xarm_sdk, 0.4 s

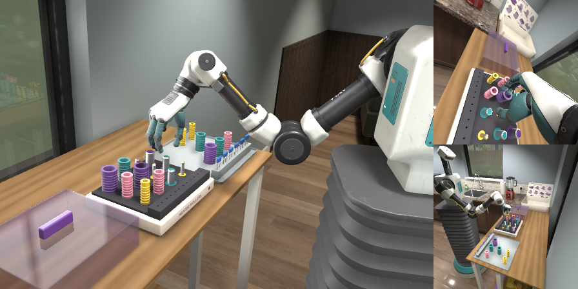R 555 -146 172, 1 0 -100, 66 75 0, 41, tips 15 19 124, 24 75 126, 6 75 125, -10 40 66, -22 39 59. Base. Camera 352 794 601, 7 -91 -40, -99 -11 7
arm.set_servo_cartesian([555.5, -145.9, 172.2, 179.7, 0.3, 138.9])
arm.set_gripper_position(359)
arm.move_thumb(14.9, 19.2, 124.4)
arm.move_index(23.9, 74.8, 125.6)
arm.move_middle(5.9, 74.7, 125.2)
arm.move_ring(-10.2, 40.0, 66.0)
arm.move_little(-21.8, 39.0, 59.1)
base.move(0.0, 0.0, 0.0)

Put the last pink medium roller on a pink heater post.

arm.set_servo_cartesian([522.2, -243.9, 158.3, 179.9, 0.2, 141.0])
arm.set_gripper_position(363)
arm.move_thumb(15.0, 19.2, 124.4)
arm.move_index(23.8, 74.5, 125.5)
arm.move_middle(5.9, 74.3, 125.1)
arm.move_ring(-10.2, 40.0, 65.9)
arm.move_little(-21.5, 38.9, 59.2)
